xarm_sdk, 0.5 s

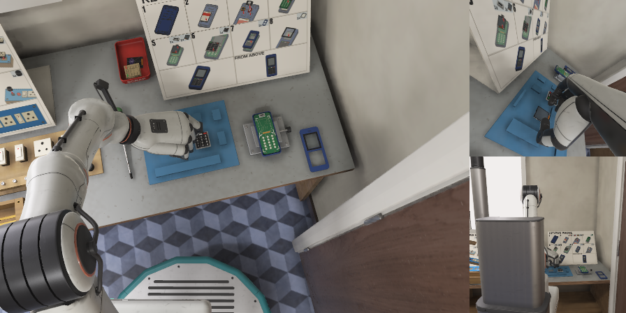R 584 -7 25, 0 -2 -100, 21 -98 2, 21, tips 24 37 155, 24 96 157, 9 62 105, -14 57 94, -30 56 84. Camera 230 -174 1054, 29 1 -96, 0 -100 -1
arm.set_servo_cartesian([584.2, -6.8, 25.1, 178.9, 0.0, 12.2])
arm.set_gripper_position(128)
arm.move_thumb(24.4, 37.2, 154.9)
arm.move_index(23.8, 96.1, 156.8)
arm.move_middle(9.1, 61.8, 105.2)
arm.move_ring(-13.8, 57.2, 93.9)
arm.move_little(-30.1, 55.6, 84.3)

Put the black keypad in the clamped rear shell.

arm.set_servo_cartesian([589.0, -53.6, 38.7, 178.8, 0.0, 12.8])
arm.set_gripper_position(127)
arm.move_thumb(24.3, 36.8, 154.9)
arm.move_index(23.5, 96.2, 156.7)
arm.move_middle(9.1, 61.9, 105.3)
arm.move_ring(-13.9, 57.3, 93.2)
arm.move_little(-30.6, 55.5, 84.7)
